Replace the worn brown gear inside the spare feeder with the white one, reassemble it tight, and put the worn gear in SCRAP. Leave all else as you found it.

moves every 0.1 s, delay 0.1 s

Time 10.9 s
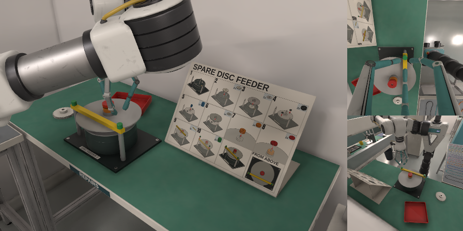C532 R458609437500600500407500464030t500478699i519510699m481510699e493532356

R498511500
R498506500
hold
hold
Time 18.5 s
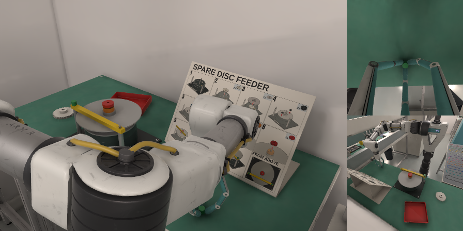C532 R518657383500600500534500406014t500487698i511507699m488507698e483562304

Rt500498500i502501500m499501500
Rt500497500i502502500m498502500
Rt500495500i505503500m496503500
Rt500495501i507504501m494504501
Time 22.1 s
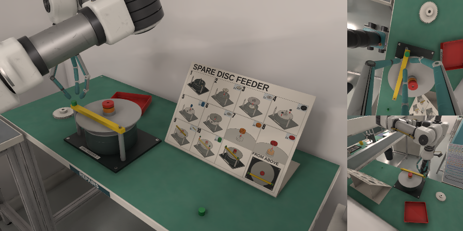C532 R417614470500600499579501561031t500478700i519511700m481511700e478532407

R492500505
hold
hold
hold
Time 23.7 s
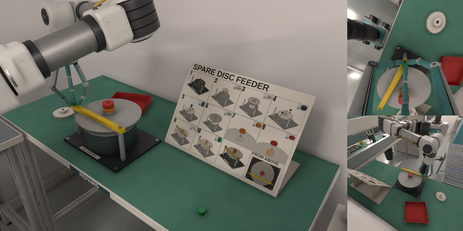C532 R414624474500600500567500574014t500487698i511506698m487508699e476538412

Rt500512494i481489491m521488491
Rt500522490i470483484m532481484
Rt500522490i470483483m532482483
R499498499t500521491i471484484m531482484
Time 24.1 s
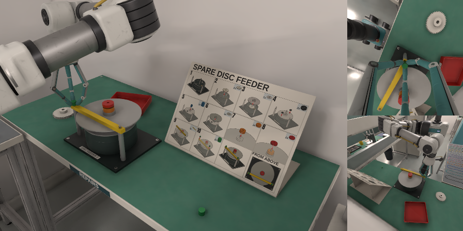C532 R414624474500600500567500574011t500488697i509505698m488507698e476538412

R500498499t500520492i471486485
Rm530480484
Rt500519492
R500497500t500512496i478493491m521484490
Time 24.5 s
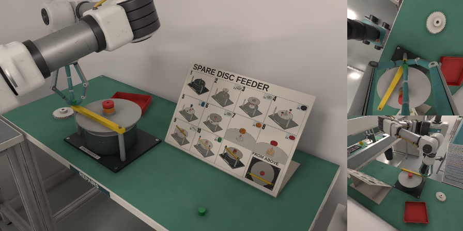C532 R414624474500600500567500574010t500490697i509503697m489508698e476538412

R500496499t500511496i479494491m520485490
R499495499t500512496i477493491m522484490
R499495499t500516494i474491488m526483487
Rt500519493i471488486m529481485
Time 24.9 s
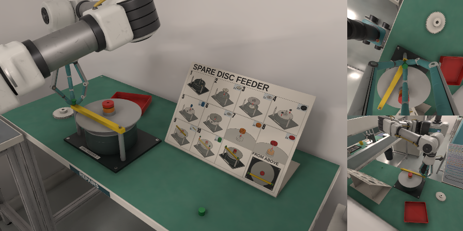C532 R414623474500600500567500574011t500489697i509504698m488507698e476537412

R499496499t500520492i470487485m531480484e500496498
R499496500i470488485
R499496500
R498496500
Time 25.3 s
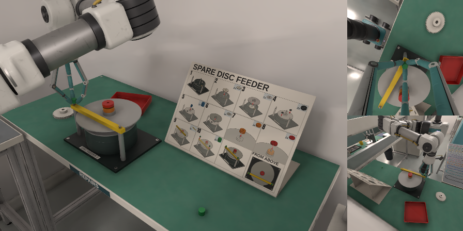C532 R414622473500600500567500574010t500489697i508504697m488507698e476536411

R498496500
R498495500
R498495500t500518493m533481483
hold
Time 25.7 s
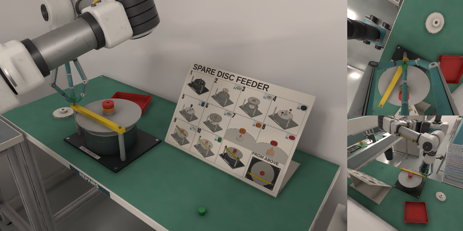C532 R414621473500600500567500574010t500489697i508505697m487506699e476535411

hold
hold
Rt500516494i475489488m530485485
Rt500511497i481492492m525488489
Rt500508498i485494494m522490491
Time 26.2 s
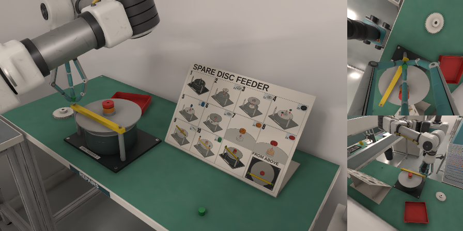C532 R414620473500600500567500574010t500489697i508505697m487506699e476535411

Rt500506499i487496496m519492493
Rt500505499i489498497m516493494
Rt500504499i490498497m515493494
Rt500503499i490498497m513493495
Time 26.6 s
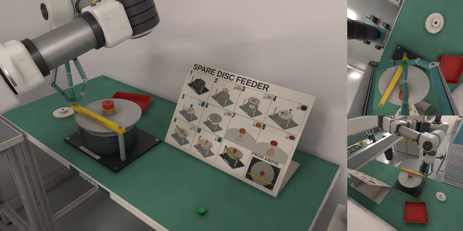C532 R414620473500600500567500574012t500488698i509505698m487507699e476535411

Ri491499497m512494495
Rt500502499
R498494500i492499497m511495495
R496485501500499500500t500502500m511495496
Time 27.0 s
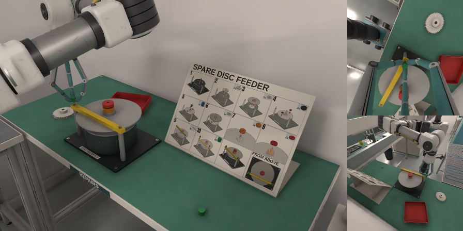C532 R414620473500600500567500574013t500487698i509505698m487507699e476535411

R488479504i493499498
R477478509
R465489514
R456505518499499500500m510495496
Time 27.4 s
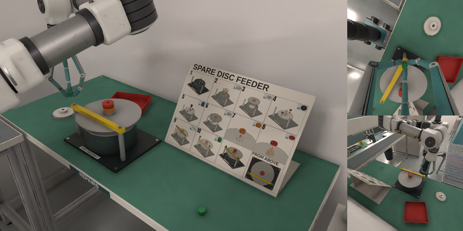C532 R411615475499600500566500575013t500487698i510505698m487507698e474533413

R451521520t500501499i494500498m509496497e467507537
R449532521500499500500t500499500i496501499m507497498e465513538
R448536522
R447538522501499500500
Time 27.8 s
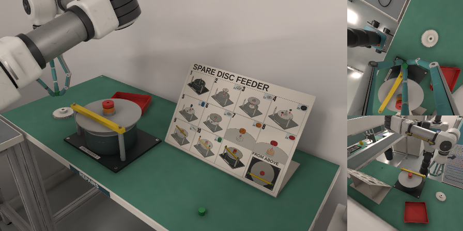C532 R396619481500600499566501575014t500486698i510505698m487507698e463534425

R447538522501499500500i498501499m504498498
R447538522t500499500m503499499
R447538521501499500500
R447539521t500501500i498499500m503499500
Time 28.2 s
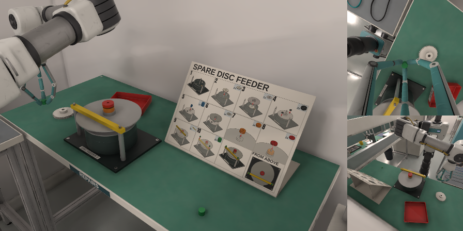C532 R381631488500600499565501576015t500485699i511506698m488506698e449542437

R449537521501499500500i497498499
R451535520501499500500
R458533517t500502499m504499499
R468531512501499500500t500503499i495498499m505498498
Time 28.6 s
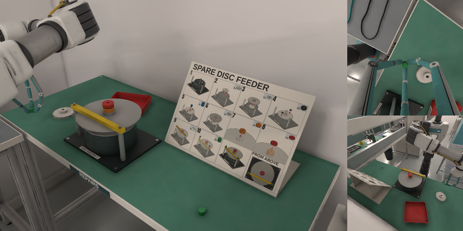C532 R362645496500600499564501577015t500485699i511506698m488506699e433551447

R480527508m506497498
R490522503501498500500i494498498
R495515501t500501500i497499499m503498499
R498509500t500500499i500500499m500501500
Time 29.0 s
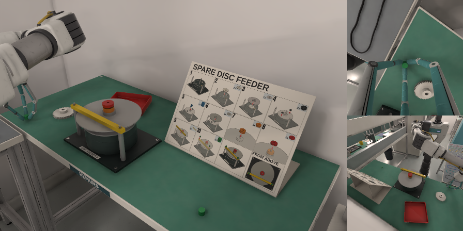C532 R354655500500600499563500577014t500486698i511506699m488506698e423558450

Rt500499500i501501500m499501500
R500501499t500498500i502501500m498501500
Rt500497500i502501500m498501500
Rt500497500i503502500m497502500
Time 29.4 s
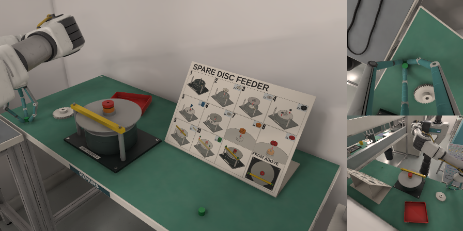C532 R354657500500600500562500578017t500485698i512506698m487507699e423560450

Ri503502500m497502500
Rm497502500
hold
hold
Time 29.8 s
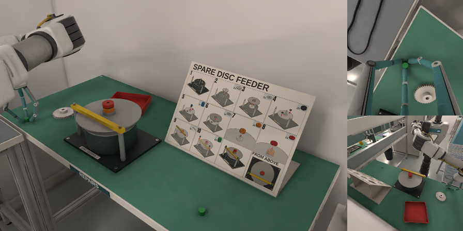C532 R354657500500600500562500578024t500482698i516508698m483509698e423560450

R500500499
R501500499
hold
Rm500500501
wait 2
R499489499
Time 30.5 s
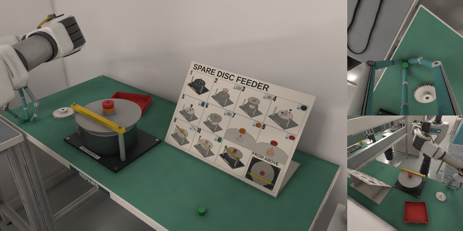C532 R354657500500600500562500578024t500482698i516508698m484509699e423560450

R501478498t500497500i503502500m497502500
R507466495t500494501i506504501m495503500
R517461490t500494501m495503500
R531461483t500496501
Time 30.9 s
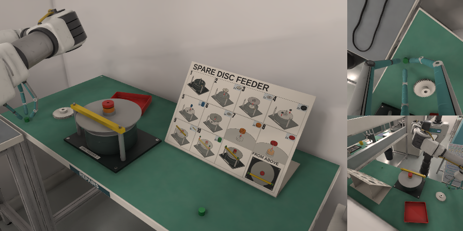C532 R355650499500600500562500578033t500477699i520511699m480511699e425556449

R544463476e549470480
R552464472t500499500e556471474
R556465470i501501500e556473470
R556465469e556477466
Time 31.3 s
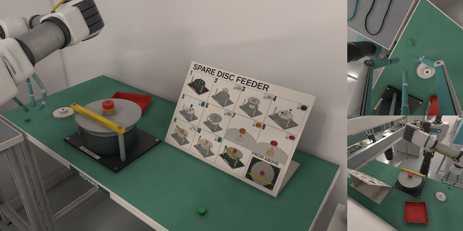C532 R370638492500600501562500578038t500475699i522512699m478512699e439547443

R556465469e554476462
R556465469
R556466469
R556467470
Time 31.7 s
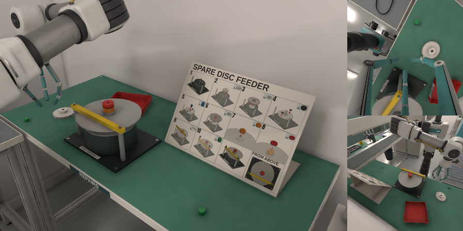C532 R389627482500600501562499578039t500474699i523513699m478512699e457538431

R556468470
R557471469
R558473469e540490445
R558475468e537493443
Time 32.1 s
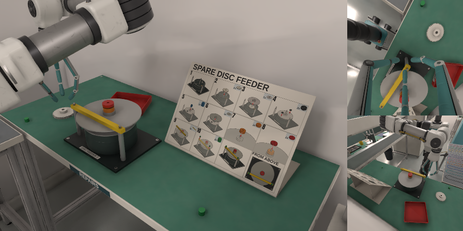C532 R406618473500600501562500578039t500474699i523513699m478512699e473534415

R558477469499500500500e534497442
R555485470e530501444
R551495473
R539513478
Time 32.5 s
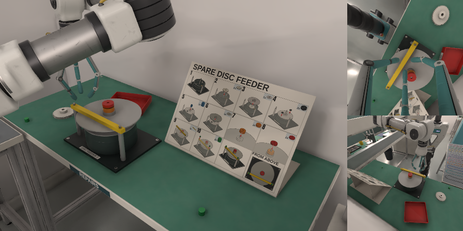C532 R426610462499600501562500578039t500474699i523513699m478512699e484532395

R526527486
R513537492
R505538497
R500531499
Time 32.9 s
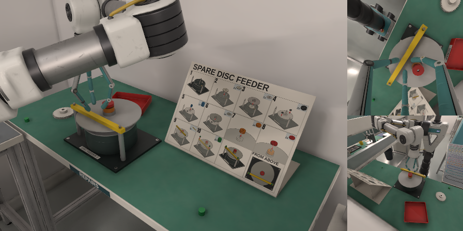C532 R437619456499600500562501578039t500474699i523513699m478512699e490537385

R498523500
R498514500
R498507500
R498503500
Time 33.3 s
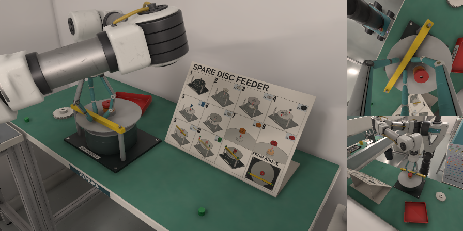C532 R437627456500600500562501578039t500474699i523513699m478512699e491541386

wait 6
R498499500
hold
hold
Rt500504500i496498500m504498500
Ri492495500m508496500
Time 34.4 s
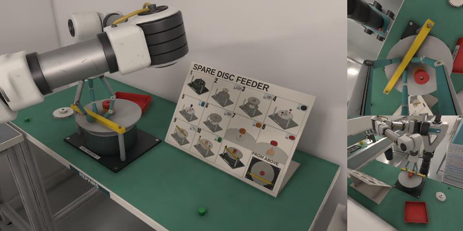C532 R437627456500600500562500578039t500474699i523513699m478512699e491542387

Rt500504500i496498500m504498500
Rt500504500i496498500m504498500
Rt500504500i497498500
Rt500500501i500499500m500500501
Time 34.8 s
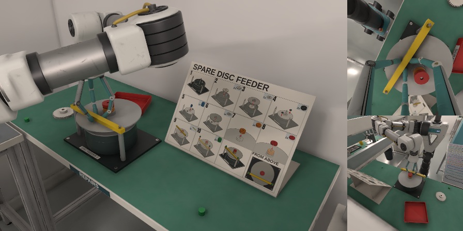C532 R437627456500600500562500578027t500480699i517510699m483510699e491542387

Rt500503499i495497498m505497498
Rt500506498i492495497m508495497
Rt500508498i491494497m509494497
Rt500507498m506495498
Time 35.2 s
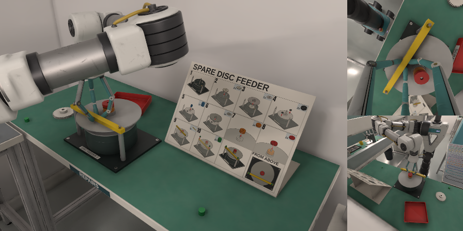C532 R437628456500600500562500578020t500482699i513509698m488509698e491542387

Rt500507498i496495499m504495499
Ri497494499m503495499
Rm503494499
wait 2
R498498500500502500500
R498497500e499496499
R498496500500500500500i498493498m502494498
R498496500500497500500
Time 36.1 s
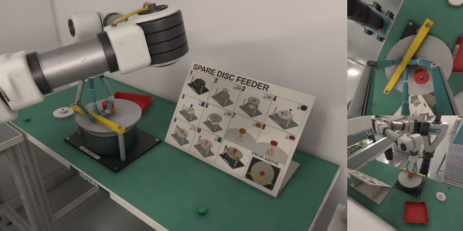C532 R437627456500600500564500577019t500482699i512508699m488509699e491542387

R498496499500499500500
R499496499500502500500
R499495499500501500500
R498495499500498500500i499493499m501494499
